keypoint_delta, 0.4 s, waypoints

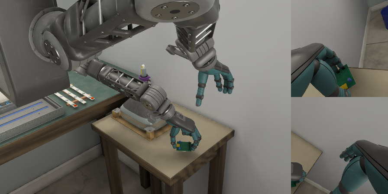R 174 419 757, 0 100 0, 74 0 68, 96, tips 15 -12 123, 21 106 124, 4 106 125, -13 107 122. L 107 668 834, 3 100 1, -99 3 16, 51, tips 15 -11 125, 24 -77 126, 6 -76 126, -10 -40 63. Base. Camera 714, -3 48 88, 100 6 0

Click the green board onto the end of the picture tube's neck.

R500500500 L467377563514500480485501520t500497500i500501500m500503500r500500500
